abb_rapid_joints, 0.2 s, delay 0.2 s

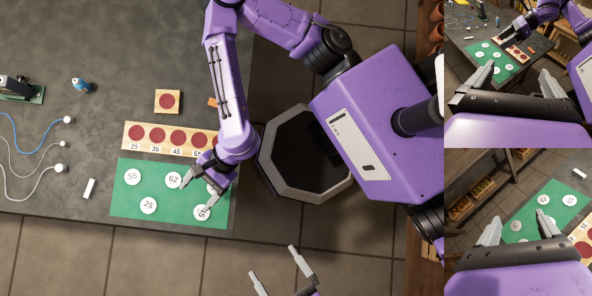R joints 117 54 77 126 44 69 51, 539 -104 166, 73 27 -62, 28 -96 -8, 72. L joints 155 55 31 110 27 -63 113, 462 117 250, 2 -93 -37, -100 -3 1, 94. Torso joints 643. Camera 470 -93 991, -6 -10 -99, -86 52 0
T_ROB_R: MoveAbsJ [117.0,54.1,77.0,126.1,44.4,68.8,50.6], vmax, fine, tool0;
T_ROB_R: g_MoveTo 72.0;
T_ROB_L: MoveAbsJ [155.2,55.1,30.6,109.8,26.6,-63.2,112.5], vmax, fine, tool0;
T_ROB_L: g_MoveTo 94.0;
Set_torso [643.1];

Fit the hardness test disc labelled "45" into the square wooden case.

T_ROB_R: MoveAbsJ [109.1,41.4,72.3,117.9,40.1,64.9,52.5], vmax, fine, tool0;
T_ROB_L: MoveAbsJ [155.2,55.1,30.7,109.9,26.6,-63.1,112.5], vmax, fine, tool0;
